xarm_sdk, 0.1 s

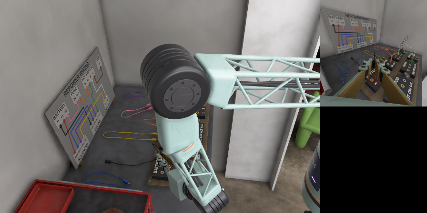R 703 -29 149, 59 -74 -33, -79 -61 -5, 13. Base. Camera 528 738 1027, 17 -77 -61, -98 -18 -6
arm.set_servo_cartesian([703.0, -29.3, 149.1, -172.1, -70.4, -59.9])
arm.set_gripper_position(62)
base.move(0.0, 0.0, 0.0)

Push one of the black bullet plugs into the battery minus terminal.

arm.set_servo_cartesian([703.2, -28.3, 118.1, -177.9, -76.0, -54.4])
arm.set_gripper_position(1)
base.move(0.1, 0.0, 0.0)
